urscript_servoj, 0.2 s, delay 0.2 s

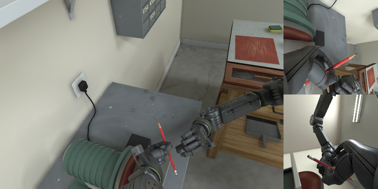R joints -9 48 -19 121 -13 32 16, 419 -111 192, 78 60 -16, -29 58 76, 17, tips 14 19 91, 14 60 92, 6 37 62, -8 34 55, -18 34 48. L joints 78 25 -88 93 116 -40 80, 453 -127 222, -58 -80 -15, -61 31 72, 0, tips 15 -29 90, 16 -45 92, 5 -37 55, -9 -35 49, -18 -35 44. Torso joints 811. Camera 431 153 719, 19 -66 -72, -98 -20 -8
servoj([-0.1549, 0.8313, -0.3368, 2.1125, -0.2338, 0.5559, 0.2803]) # right
rq_move(202) # right
set_thumb([0.014, 0.019, 0.091]) # right
set_index([0.014, 0.060, 0.092]) # right
set_middle([0.006, 0.037, 0.062]) # right
set_ring([-0.008, 0.034, 0.055]) # right
set_little([-0.018, 0.034, 0.048]) # right
servoj([1.3601, 0.4317, -1.5416, 1.6300, 2.0172, -0.7035, 1.3954]) # left
rq_move(255) # left
set_thumb([0.015, -0.029, 0.090]) # left
set_index([0.016, -0.045, 0.092]) # left
set_middle([0.005, -0.037, 0.055]) # left
set_ring([-0.009, -0.035, 0.049]) # left
set_little([-0.018, -0.035, 0.044]) # left
set_torso([0.811])

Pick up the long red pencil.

servoj([-0.3976, 0.7823, -0.1312, 2.2262, -0.1005, 0.3736, 0.3340]) # right
rq_move(192) # right
set_thumb([0.014, 0.017, 0.091]) # right
set_index([0.014, 0.062, 0.092]) # right
set_ring([-0.008, 0.034, 0.056]) # right
servoj([1.3721, 0.4302, -1.5591, 1.6266, 2.0346, -0.6930, 1.3854]) # left
rq_move(253) # left
set_thumb([0.015, -0.033, 0.088]) # left
set_index([0.016, -0.042, 0.089]) # left
set_ring([-0.008, -0.035, 0.049]) # left
set_little([-0.017, -0.034, 0.044]) # left
